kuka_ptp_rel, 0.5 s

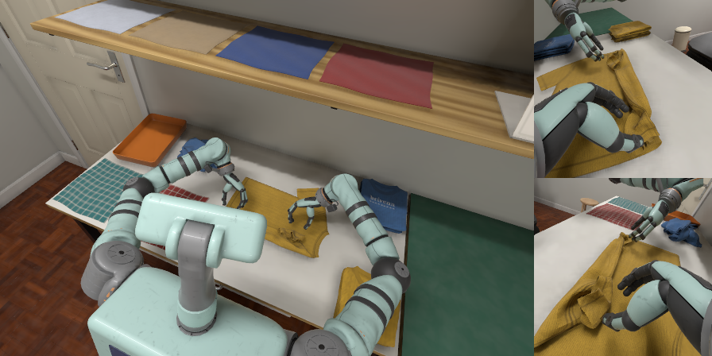R joints 81 45 -53 75 146 -101 3, 532 -87 853, -48 0 -88, 13 99 -7, 40, tips 13 13 104, 18 66 105, 3 65 105. L joints 72 51 -44 77 152 -114 8, 512 160 847, -57 0 -82, -15 98 10, 40, tips 13 -13 105, 18 -65 106, 4 -66 105. Torso joints 141. Base. Camera -2 -145 1641, 64 22 -74, 38 -92 5

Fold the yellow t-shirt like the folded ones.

R: PTP_REL {A1 1.22, A2 5.28, A3 2.69, A4 11.19, A5 -12.14, A6 8.75, A7 4.08}
R: GRIP(40.5)
L: PTP_REL {A1 1.59, A2 3.80, A3 3.91, A4 7.99, A5 -9.32, A6 6.15, A7 1.35}
L: GRIP(39.8)
